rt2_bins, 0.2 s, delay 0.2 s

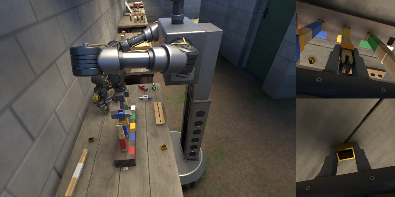R 553 -67 13, 0 0 -100, -63 -78 0, 31. L 376 164 233, 0 0 -100, 1 -100 0, 22. Base. Camera 235 891 818, -1 -80 -59, -100 5 -5

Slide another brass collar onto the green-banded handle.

0 128 128 128 128 128 128 252 128 128 129 128 128 128 162 128 128 128
